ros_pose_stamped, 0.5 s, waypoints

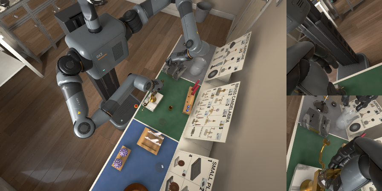R 379 100 196, -1 0 -100, 24 97 0, 19, tips 16 29 124, 25 64 125, 6 64 124, -13 40 63. L 377 302 270, -1 1 -100, 90 43 -1, 45, tips 17 -16 124, 26 -77 125, 6 -78 125, -13 -40 67. Base. Camera 626 -284 996, -30 33 -89, 74 67 0
right_pose: {position: {x: 0.3785, y: 0.1003, z: 0.1961}, orientation: {x: -0.119, y: -0.993, z: 0.002, w: 0.006}}
right_gripper: {position: 0.0190}
right_thumb: {thumb_x: 0.0158, thumb_y: 0.0286, thumb_z: 0.1236}
right_index: {index_x: 0.0250, index_y: 0.0640, index_z: 0.1251}
right_middle: {middle_x: 0.0056, middle_y: 0.0641, middle_z: 0.1244}
right_ring: {ring_x: -0.0132, ring_y: 0.0404, ring_z: 0.0626}
left_pose: {position: {x: 0.3768, y: 0.3021, z: 0.2696}, orientation: {x: -0.533, y: -0.846, z: -0.001, w: 0.007}}
left_gripper: {position: 0.0454}
left_thumb: {thumb_x: 0.0167, thumb_y: -0.0157, thumb_z: 0.1239}
left_index: {index_x: 0.0263, index_y: -0.0773, index_z: 0.1247}
left_middle: {middle_x: 0.0056, middle_y: -0.0780, middle_z: 0.1247}
left_ring: {ring_x: -0.0131, ring_y: -0.0405, ring_z: 0.0666}
base: {forward: 0.0000, left: 0.0000, turn_left: 0.000}

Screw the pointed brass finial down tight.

right_pose: {position: {x: 0.3792, y: 0.1018, z: 0.1958}, orientation: {x: -0.591, y: -0.807, z: -0.008, w: 0.002}}
right_gripper: {position: 0.0039}
right_thumb: {thumb_x: 0.0178, thumb_y: 0.0405, thumb_z: 0.1204}
right_index: {index_x: 0.0241, index_y: 0.0555, index_z: 0.1221}
right_middle: {middle_x: 0.0056, middle_y: 0.0585, middle_z: 0.1225}
right_ring: {ring_x: -0.0132, ring_y: 0.0404, ring_z: 0.0591}
left_pose: {position: {x: 0.3770, y: 0.3020, z: 0.2695}, orientation: {x: -0.533, y: -0.846, z: -0.001, w: 0.007}}
left_gripper: {position: 0.0459}
left_thumb: {thumb_x: 0.0166, thumb_y: -0.0158, thumb_z: 0.1239}
left_index: {index_x: 0.0259, index_y: -0.0776, index_z: 0.1247}
left_ring: {ring_x: -0.0132, ring_y: -0.0406, ring_z: 0.0662}
